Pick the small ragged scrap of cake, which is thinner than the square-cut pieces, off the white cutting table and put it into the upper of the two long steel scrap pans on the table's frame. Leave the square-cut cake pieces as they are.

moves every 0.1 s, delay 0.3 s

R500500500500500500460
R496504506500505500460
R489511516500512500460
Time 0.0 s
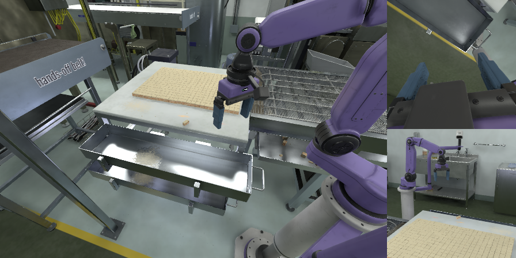C543 R532579342500600500588500548094e595505326

R484516525500516500460
R480520530500518500486
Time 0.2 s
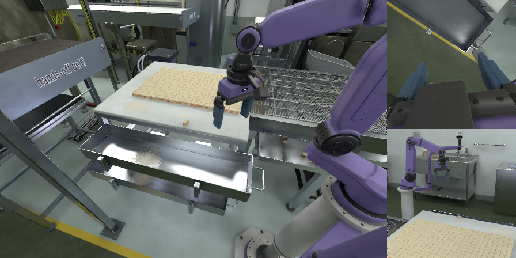C543 R530580344500600500590500543067e594505326

R478521532500518500500
R478521533500518500500
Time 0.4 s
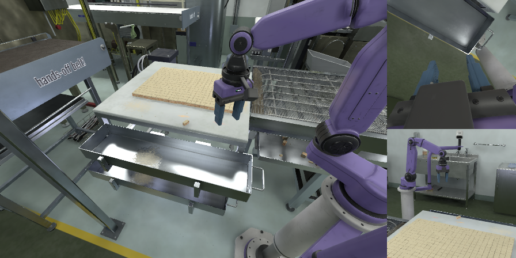C543 R528583349501600500594499534054e588505328

R478522533501518501500
R478522533501517501500
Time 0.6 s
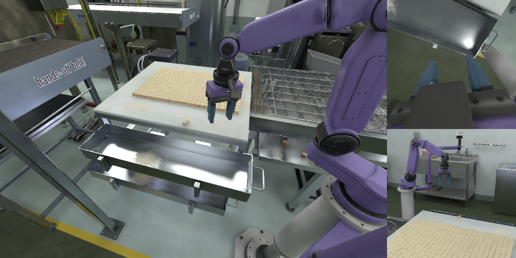C543 R523588356501600499598499520040e581507332

R478521533501517501500
R478522532500518500500
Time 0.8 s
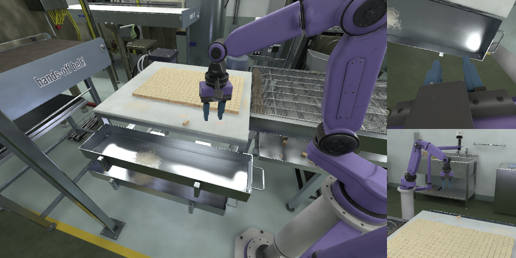C543 R518593363501600500600499506040e574510336

R478522532500518500500
R478523532501517501500
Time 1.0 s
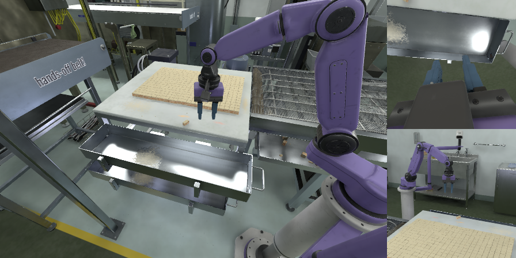C543 R513597371500600500600500493040e568514341

R479523532501517501500
R479524531501518500500
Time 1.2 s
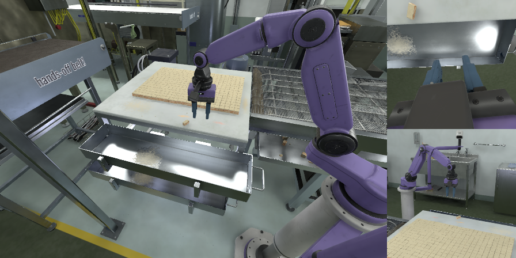C543 R508602378501600499598499479040e561519346

R479526530500518500500
R479527529500517501500
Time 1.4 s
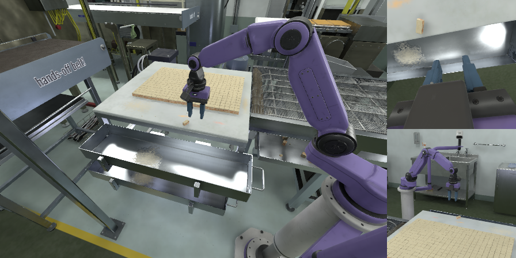C543 R502609387501600500593499463040e556525351

R483525525501518501500
R488520517501518501500
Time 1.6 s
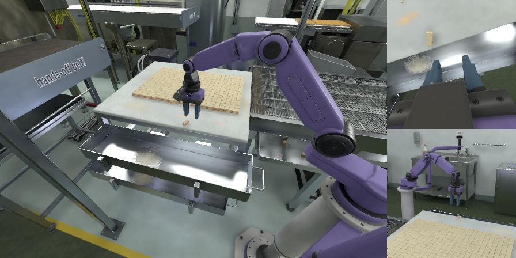C543 R499614392501600499588499453040e550533356

R493512510501512500500
R497505504500505500500
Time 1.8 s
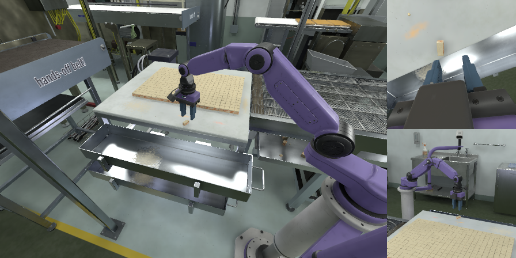C543 R495619397500600499581499442040e546541360

hold
hold
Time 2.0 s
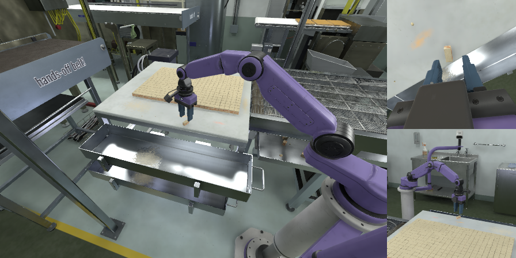C543 R494623400501600500575499433040e544545361

R499501500
R499512501
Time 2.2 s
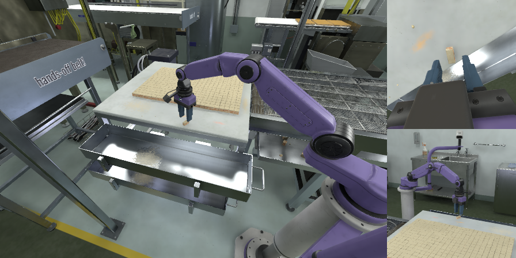C543 R493623400500600499574499433040e544545361

R499522502501500500500
R500521502
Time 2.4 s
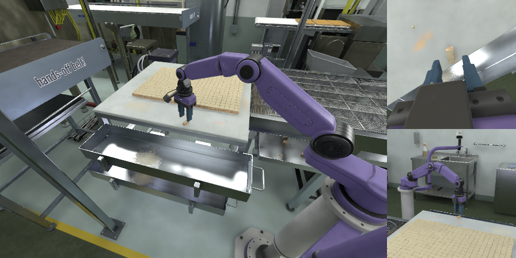C543 R493624400500600500574500433040e544546361

R500514501
R500507500500499501500
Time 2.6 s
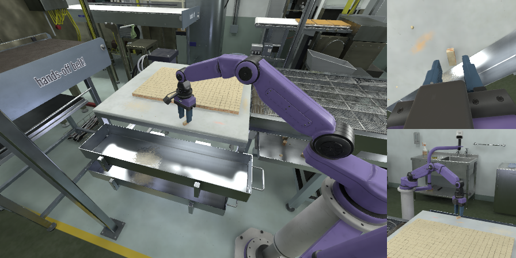C543 R493628401500600500574500433040e543548362

R500502500
hold
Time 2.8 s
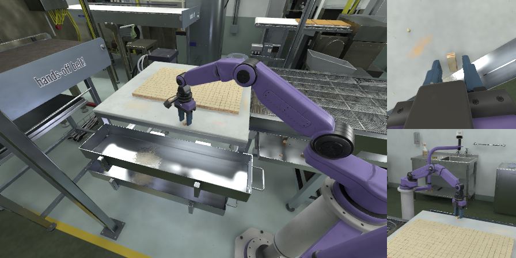C543 R493631401500600500574500433040e543550362

R500500500500500500472
hold
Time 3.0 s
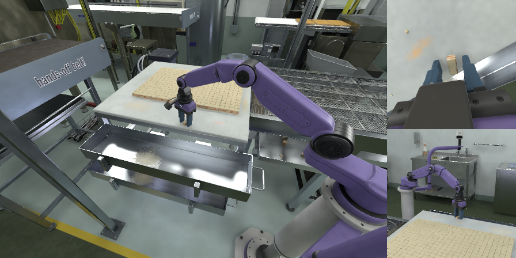C543 R493632401500600500574501433040e543549362

hold
hold
R499498500500500500497
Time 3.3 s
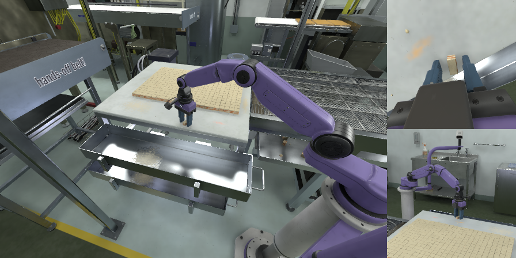C543 R493632401500600500574500433039e543549362

R499492500
R500484499
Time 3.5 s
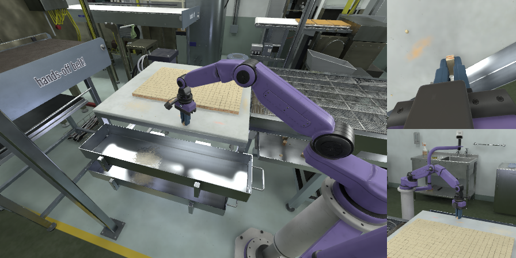C543 R493632401500600500574500433013e543549362

R499476495
R497473490
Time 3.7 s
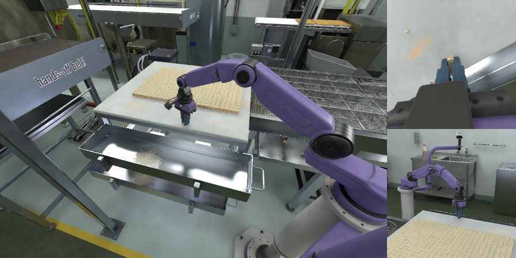C543 R493631401500600500574500433010e543549362

R498483492
R500495498500500500503
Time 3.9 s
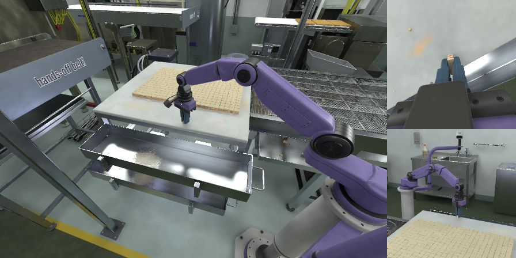C543 R493627400500600500574501433010e544546361

hold
R500500500
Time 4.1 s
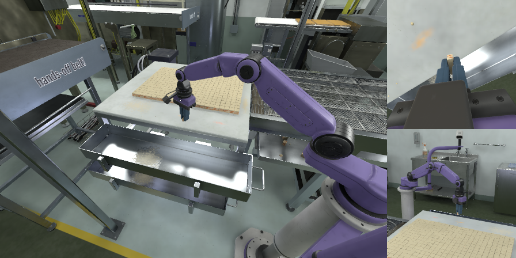C543 R492621398499600500575501433010e544543359

hold
hold
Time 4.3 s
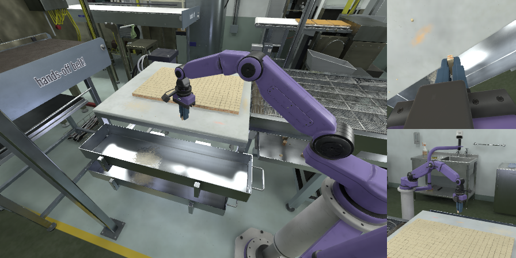C543 R492621398499600500575501433010e544543359

hold
hold
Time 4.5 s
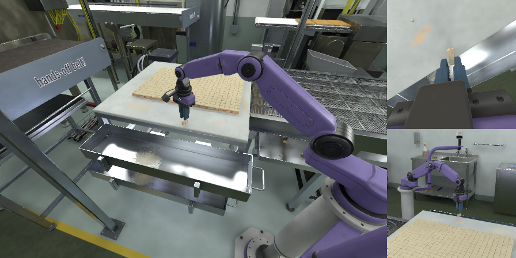C543 R492621398499600500574501433013e544543359

R500500500500500500526
hold
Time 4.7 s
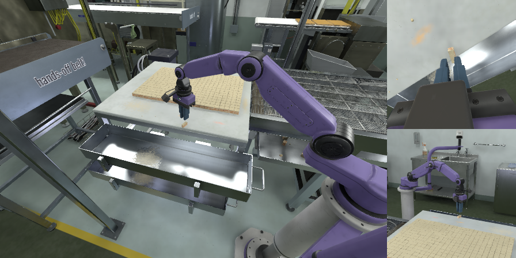C543 R492621398499600500574501433013e544543359

hold
hold
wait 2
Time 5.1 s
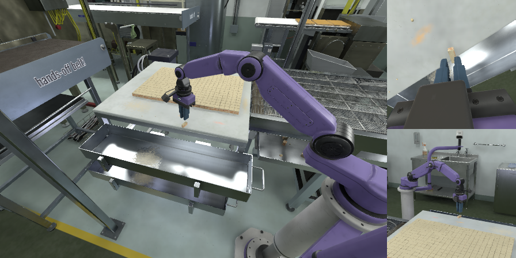C543 R492621398499600500574501433013e544543359

R500508500500499500500
R498523498500496500500
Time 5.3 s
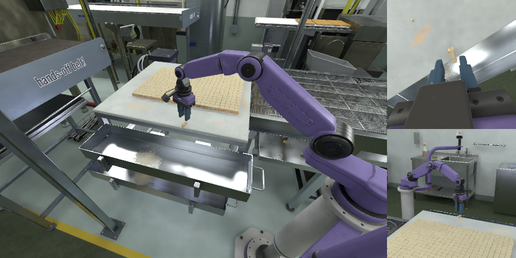C543 R492621398499600500574501433039e544543359

R498529498500494499500
R499523499500494499500
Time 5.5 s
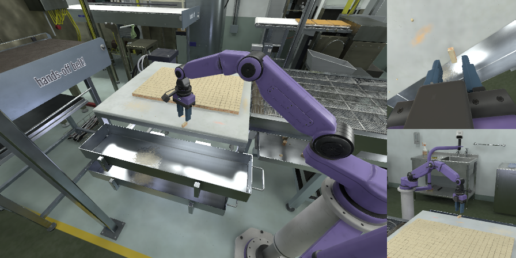C543 R492621398499600500575501433039e544544360

R499513500500495500500
hold
